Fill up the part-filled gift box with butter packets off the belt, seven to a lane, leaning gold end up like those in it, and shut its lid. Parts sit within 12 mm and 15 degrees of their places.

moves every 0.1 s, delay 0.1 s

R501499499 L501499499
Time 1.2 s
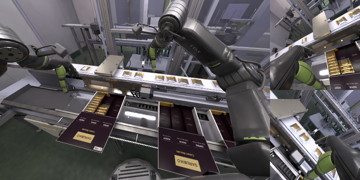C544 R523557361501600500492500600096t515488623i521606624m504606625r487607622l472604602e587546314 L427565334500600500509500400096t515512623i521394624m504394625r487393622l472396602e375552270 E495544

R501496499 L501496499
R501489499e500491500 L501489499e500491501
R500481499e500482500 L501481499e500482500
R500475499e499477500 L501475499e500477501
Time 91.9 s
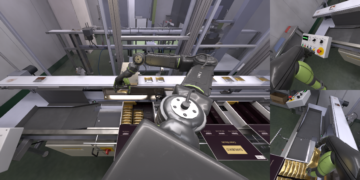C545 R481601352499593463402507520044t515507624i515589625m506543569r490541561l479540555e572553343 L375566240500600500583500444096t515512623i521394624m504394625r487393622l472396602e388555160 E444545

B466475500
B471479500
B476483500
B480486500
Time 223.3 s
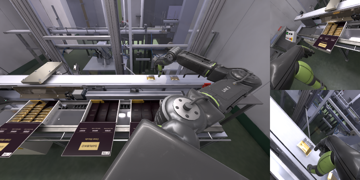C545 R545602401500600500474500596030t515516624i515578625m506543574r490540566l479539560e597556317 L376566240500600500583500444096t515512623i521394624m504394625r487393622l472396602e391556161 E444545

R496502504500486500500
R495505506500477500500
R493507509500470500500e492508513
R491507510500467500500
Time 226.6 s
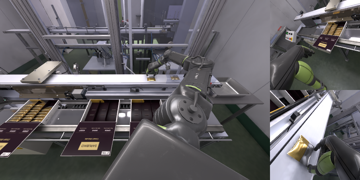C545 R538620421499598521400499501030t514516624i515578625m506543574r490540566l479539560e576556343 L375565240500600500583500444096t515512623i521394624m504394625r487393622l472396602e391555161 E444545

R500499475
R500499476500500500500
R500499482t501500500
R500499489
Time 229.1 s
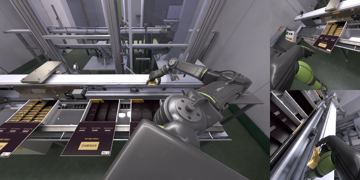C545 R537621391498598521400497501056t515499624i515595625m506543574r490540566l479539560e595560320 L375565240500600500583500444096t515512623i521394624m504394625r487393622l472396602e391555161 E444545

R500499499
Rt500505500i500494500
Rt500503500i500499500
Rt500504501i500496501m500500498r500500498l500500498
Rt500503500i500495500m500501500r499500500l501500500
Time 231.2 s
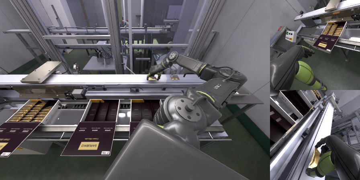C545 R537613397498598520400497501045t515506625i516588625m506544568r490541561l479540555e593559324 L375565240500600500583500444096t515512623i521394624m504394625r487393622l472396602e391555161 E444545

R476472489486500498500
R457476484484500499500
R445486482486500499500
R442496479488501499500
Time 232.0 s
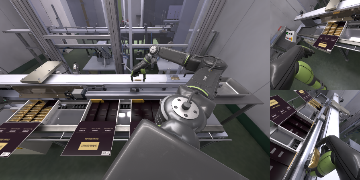C545 R505603380501599484400502504045t515506625i515588625m506544568r490541561l479540555e581553338 L376565240500600500583500444096t515512623i521394624m504394625r487393622l472396602e391555161 E444545

R462514451489509499500
R463514453489508499500
R470511462491506499500
R479507473494505500500
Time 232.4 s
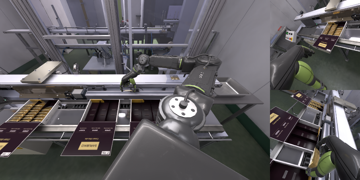C545 R489609362501595470401506515045t515506625i515588625m506544568r490541561l479540555e577552342 L376565240500600500583500444096t515512623i521394624m504394625r487393622l472396602e391555161 E444545

R489503485497503500500
R497500495499501500500
hold
hold
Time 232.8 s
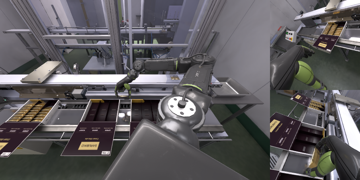C545 R482612352500593463402508520045t515506625i515588625m506544568r490541561l479540555e575552344 L376565240500600500583500444096t515512623i521394624m504394625r487393622l472396602e391555161 E444545

hold
hold
hold
R500500500
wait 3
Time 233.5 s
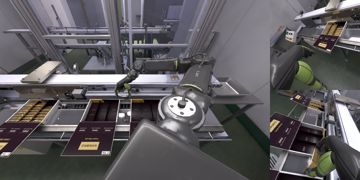C545 R482612352500593463402508520045t515506625i515588625m506544568r490541561l479540555e575552344 L376565240500600500583500444096t515512623i521394624m504394625r487393622l472396602e391555161 E444545

B501501500
B506504500
B512508500
R498499499 B518512500
B524516499
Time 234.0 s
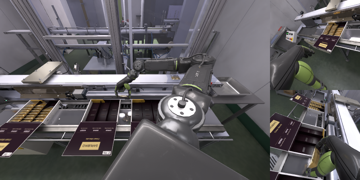C545 R481612352500593463402508520045t515506625i515588625m506544568r490541561l479540555e573552344 L375564240500600500583500444096t515512623i521394624m504394625r487393622l472396602e390555161 E444545

B530520499
B536524499
B540527500
B544530499
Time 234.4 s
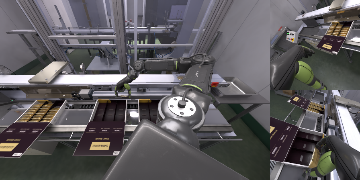C545 R481612352500593463402508520045t515506625i515588625m506544568r490541561l479540555e574552344 L375565240500600500583500444096t515512623i521394624m504394625r487393622l472396602e390555161 E444545

B549533499
Rt501504500i499496500 B552535499
B555537499
B557538499
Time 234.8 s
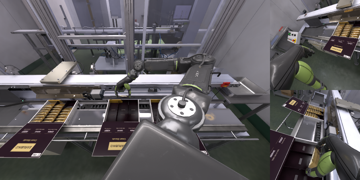C545 R481612352500593463402508520045t515506625i515588625m506544568r490541561l479540555e574552344 L375565240500600500583500444096t515512623i521394624m504394625r487393622l472396602e391555161 E444545

B558540499
B559540499
B559540499
B559540499
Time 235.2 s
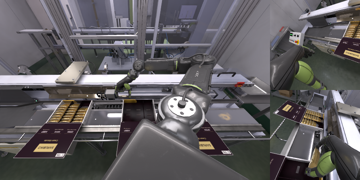C545 R482612352500593463402508520045t516506624i514588625m506544568r490541561l479540555e575552344 L376565240500600500583500444096t515512623i521394624m504394625r487393622l472396602e391555161 E444545

B558539499
B556538499
B554536499
B551534499
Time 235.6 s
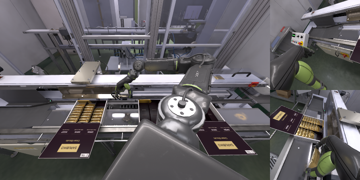C545 R482612352500593463402508520045t516506624i514588625m506544568r490541561l479540555e575552344 L376565240500600500583499444096t515512623i521394624m504394625r487393622l472396602e392555161 E444545

Rt499504500i501496500 B547532499
B543529499
B538525500
B533522500
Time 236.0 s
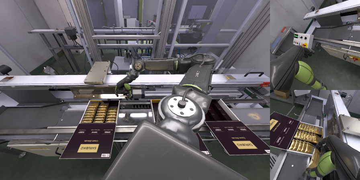C545 R482612352500593463402508520045t516506624i515588625m506544568r490541561l479540555e573552344 L376565240500600500583499444096t515512623i521394624m504394625r487393622l472396602e389555161 E444545

B528519500
B522515499
B515510499
B509506500
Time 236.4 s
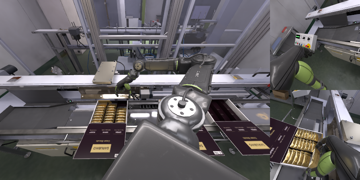C545 R482612352500593463402508520045t515506624i515588625m506544568r490541561l479540555e576552344 L376565240501600500583499444096t515512623i521394624m504394625r487393622l472396602e392555161 E444545

hold
hold
hold
hold
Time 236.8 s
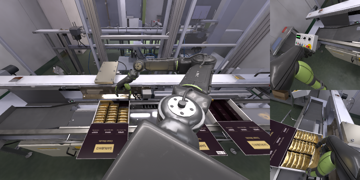C545 R482612352500593463402508520045t515506624i515588625m506544568r490541561l479540555e576552344 L376565240500600500583500444096t515512623i521394624m504394625r487393622l472396602e392555161 E444545

hold
hold
hold
hold
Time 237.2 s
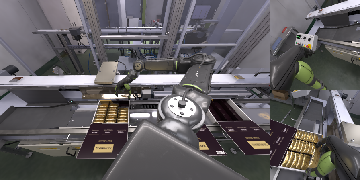C545 R482612352500593463402508520045t515506624i515588625m506544568r490541561l479540555e575552344 L376565240500600500583500444096t515512623i521394624m504394625r487393622l472396602e391555161 E444545

R500500500500499500500
R498509505498495502500
R496521510495492504500
R494536508492490505500
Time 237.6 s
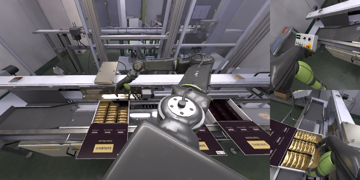C545 R481613353500592462402507517045t515506624i515588625m506544568r490541561l479540555e573553345 L376565240500600500583500444096t515512623i521394624m504394625r487393622l472396602e391555161 E444545

R495546503491490505500
R498542497493493503500
R500530493496497502500
R500515494498499501500
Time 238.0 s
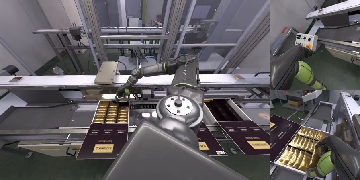C545 R479629355500587452400503504045t515506624i515588625m506544568r490541561l479540555e563556351 L376565240500600500583500444096t515512623i521394624m504394625r487393622l472396602e391555161 E444545

hold
hold
R501499499
hold
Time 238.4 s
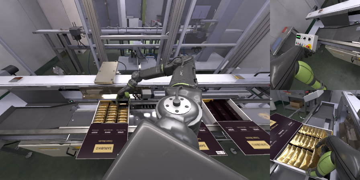C545 R479635353500586449400502502045t515506624i515588625m506544568r490541561l479540555e561557352 L376565240500600500583500444096t515512623i521394624m504394625r487393622l472396602e391555161 E444545

R501504500
R501510500
R501512499
R500510499500501500500
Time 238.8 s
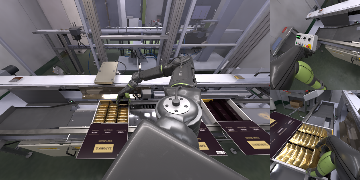C545 R480637354500586449400502502045t515506624i515588625m506544568r490541561l479540555e560558353 L376565240500600500583500444096t515512623i521394624m504394625r487393622l472396602e391555161 E444545

R500507499
R500503499t500503500i500497500
Rt500501500i500499500
R501500499t500499500i500501500
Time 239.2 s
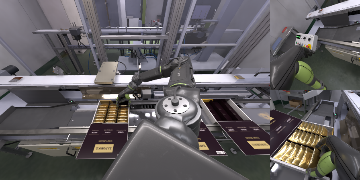C545 R479641354500586449400502503045t515506624i515588625m506544568r490541561l479540555e559559353 L376565240500600500583500444096t515512623i521394624m504394625r487393622l472396602e391555161 E444545

Rt500497500i500503500
Rt500495500i500505500
Ri500504500
Rt500499500i500503500
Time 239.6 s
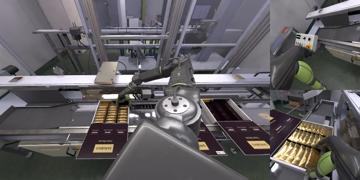C545 R480641354500586449400502503051t515502624i515592625m506544568r490541561l479540555e559559353 L376565240500600500583500444096t515512623i521394624m504394625r487393622l472396602e391555161 E444545

hold
R500497499
R500493499
R500487500i500501500m500500502r500500501l500500501
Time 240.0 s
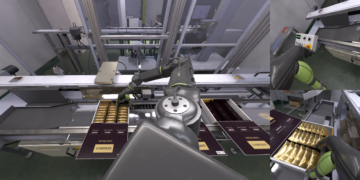C545 R479640354500586449400502503052t515502624i515593625m506544568r490541561l479540555e559559353 L376565240500600500583500444096t515512623i521394624m504394625r487393622l472396602e391555161 E444545

R500478507498501499500t500499500i500500501m500500504r500500502l500499502
R500472513497502498500i500499500m500500504r500500503l500498503
R501474515503505496500i500499500m500500504
R501479513509507496500r500500502l500500502
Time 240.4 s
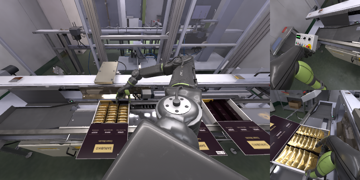C545 R479631358500585447400504506052t515501624i515593626m506544572r490541563l479539557e561557352 L376565240500600500583500444096t515512623i521394624m504394625r487393622l472396602e391555161 E444545

R500487507508505498500r500500502
R500494501
Rl500500501
hold
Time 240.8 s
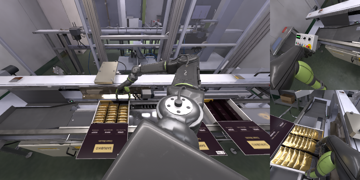C545 R479627361500589455401506512052t515501624i515593625m506544574r490541565l478539559e564555351 L376565240500600500583500444096t515512623i521394624m504394625r487393622l472396602e391555161 E444545

R501500500500499499500
R503502500504497496500
R506503501508495493500
R508505501512493490500
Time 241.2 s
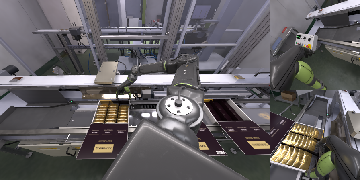C545 R480628361504590457401509510052t515501624i515593625m506544574r490541565l478539559e564555351 L376565240500600500583500444096t515512623i521394624m504394625r487393622l472396602e391555161 E444545

R510508502515491487500
R511509503516491486500
R511510503516491486500
R510517502514492488500
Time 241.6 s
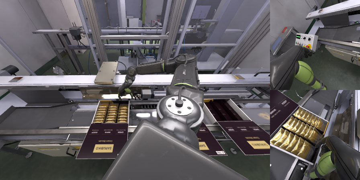C545 R485632363524594477403525502052t515501624i515593625m506544574r490541565l478539559e562556352 L376565240500600500583500444096t515512623i521394624m504394625r487393622l472396602e391555161 E444545

R508523501511494491500
R505523500506496495500e489501506
R501517499e491499504
R500511498e494502502
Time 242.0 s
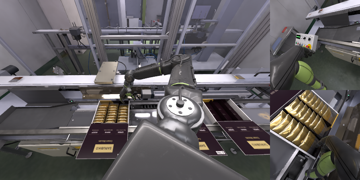C545 R489642365539592495408539498052t515501624i515593625m506544574r490541565l478539559e558557354 L376565240500600500583500444096t515512623i521394624m504394625r487393622l472396602e391555161 E444545

R501507495
R502506491
R501503489i501501500
R500500489
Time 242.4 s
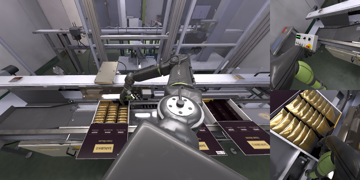C545 R489645362539592495408538498052t515501624i515593625m506544574r490541565l478539559e557557354 L376565240500600500583500444096t515512623i521394624m504394625r487393622l472396602e391555161 E444545

R501499491
R501499497
R501499502
R500498505
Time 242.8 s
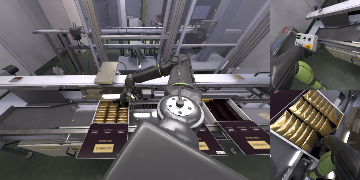C545 R489645360539592495408539498052t515501624i515593625m506544574r490541565l478539559e558557354 L376565240500600500583500444096t515512623i521394624m504394625r487393622l472396602e391555161 E444545

R500498505
R500499503
R500499502
hold
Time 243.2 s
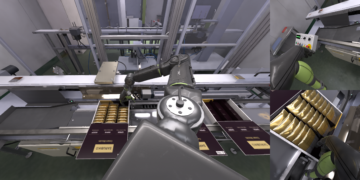C545 R489645362539592495408539498052t515501624i515593625m506544574r490541565l478539559e557557354 L376565240500600500583500444096t515512623i521394624m504394625r487393622l472396602e391555161 E444545

R501498501
R501497502
R500495503
R500487502
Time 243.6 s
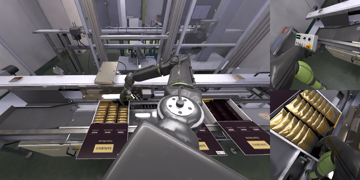C545 R489645363539592495408539498052t515501624i515593625m506544574r490541565l478539559e557557354 L376565240500600500583500444096t515512623i521394624m504394625r487393622l472396602e391555161 E444545

R500478500499501501500
R499472498495503507500
R496472497490506513500
R495477496486508518500
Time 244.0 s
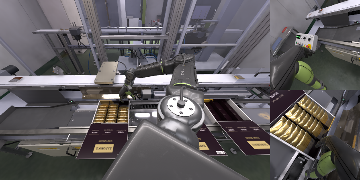C545 R488635363532594489405532499052t515501624i515593625m506544574r490541565l478539559e561556353 L376565240500600500583500444096t515512623i521394624m504394625r487393622l472396602e392555161 E444545

R494482496484509520500
R495487497487508517500
R496491498491506512500
R498495498495503506500
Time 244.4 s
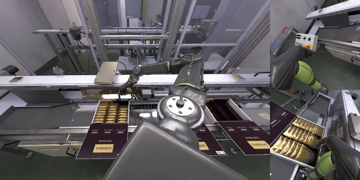C545 R484629361504595468400507507052t515501624i515593625m506544574r490541565l478539559e568554349 L376565240500600500583500444096t515512623i521394624m504394625r487393622l472396602e391555161 E444545

hold
hold
hold
R500487504500507498500t500502500i500497500
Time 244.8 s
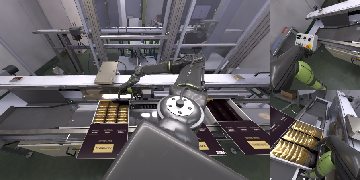C545 R484628361501594466400504508052t515501624i515593625m506544574r490541565l478539559e569554348 L376565240500600500583500444096t515512623i521394624m504394625r487393622l472396602e391555161 E444545

R502474510501514496500t500505500i500495500m500500498r500500499l501501498
R512463517504522493500t500502500i500498500m500500501r500500501l501500500
R523457522506529492500t500505500i500495500m500500499r500500499l501500499
R535460524510533492500t500502500i500497500m500500501r500500501l500500501
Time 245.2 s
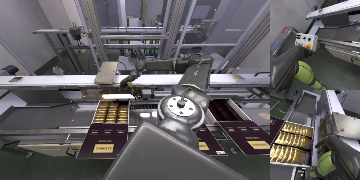C545 R487616367500595469406510533047t515504624i515589625m506544574r490541565l479539559e574553345 L376565240500600500583499444096t515512623i521394624m504394625r487393622l472396602e391555161 E444545

R544467523512533493500t500504500i500495500m500500498r500500498l500500499e533495469
R547472524513532493500t500499500i500501500m500500501r500500501l500500501e529498470
R547476526513532491500t500499500e520498477
R546484530513531487500
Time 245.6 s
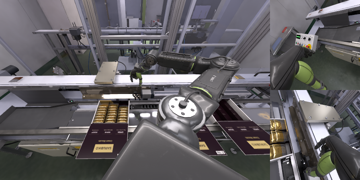C545 R506603378499599487434509575043t515506624i515586625m506544573r490541565l479539559e587551332 L375565240500600500583500444096t515512623i521394624m504394625r487393622l472396602e391555161 E444545

R544492534512531483500
R542497536510531481500
R540499536509530482500
R534500530508524484500
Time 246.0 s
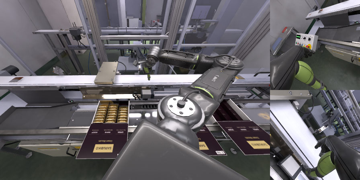C545 R526600394520598499477506597045t515506624i515587625m506544574r490541566l479539560e588548331 L376565240500600500583500444096t515512623i521394624m504394625r487393622l472396602e391555161 E444545

R524501521506517488500
R512501511503509493500
hold
hold
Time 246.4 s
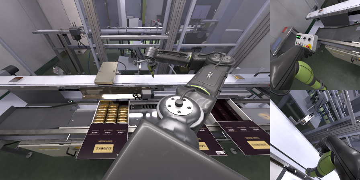C545 R535600402534594500499500600045t515506624i515587625m506544574r490541566l479539560e584548336 L376565240500600500583500444096t515512623i521394624m504394625r487393622l472396602e391555161 E444545

hold
hold
R500499499
R500499499
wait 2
B499499500
B495496500
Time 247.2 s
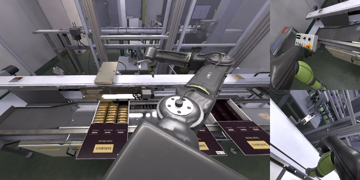C545 R535600402534594500499500600045t515506624i515587625m506544574r490541566l479539560e583548336 L376565240500600500583500444096t515512623i521394624m504394625r487393622l472396602e391555161 E444545

R500499499 B489492500
B482488500
B476485500
B471481501
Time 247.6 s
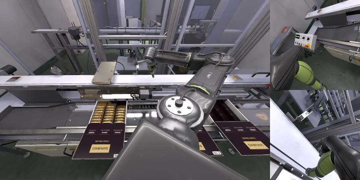C545 R536600401535594500499500600045t515506624i515587625m506544574r490541566l479539560e585548336 L376566240501600500583499444096t515512623i521394624m504394625r487393622l472396602e393555161 E444545

B466477501
B461473500
B457471500
B453468501
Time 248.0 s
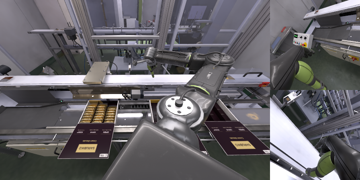C545 R536600401534594500499500600045t515506624i515587625m506544574r490541566l479539560e584548336 L376565240500600500583500444096t515512623i521394624m504394625r487393622l472396602e392555161 E444545

B450466501
B446463501
B444462500
B442461500
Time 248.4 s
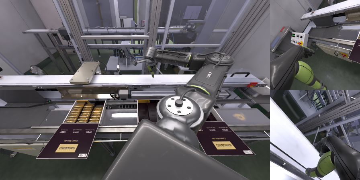C545 R536600401534594500499500600045t515506624i515587625m506544574r490541566l479539560e580548336 L376565240500600500583500444096t515512623i521394624m504394625r487393622l472396602e388555161 E444545

B441460501
B441459501
B440459501
R500499499 B440460501
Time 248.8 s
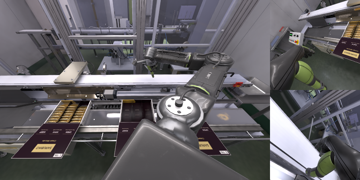C545 R535600402534594500499500600045t515506624i515587625m506544574r490541566l479539560e579548336 L376565240500600500583500444096t515512623i521394624m504394625r487393622l472396602e387555161 E444545

B442461501
B444461500
B447463500
B449466501
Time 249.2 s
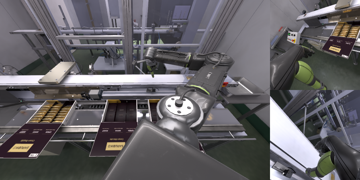C545 R535600402534594500499500600045t515506624i515587625m506544574r490541566l479539560e579548337 L375565240500600500583500444096t515512623i521394624m504394625r487393622l472396602e387555161 E444545

B453469501
B457471501
B461473500
B466477500
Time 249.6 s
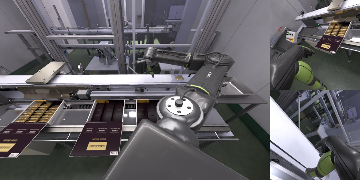C545 R535600401534594500499500600045t515506624i515587625m506544574r490541566l479539560e580548336 L375565240500600500583500444096t515512623i521394624m504394625r487393622l472396602e388555161 E444545

B471480500
B477484501
B483488500
B489493500
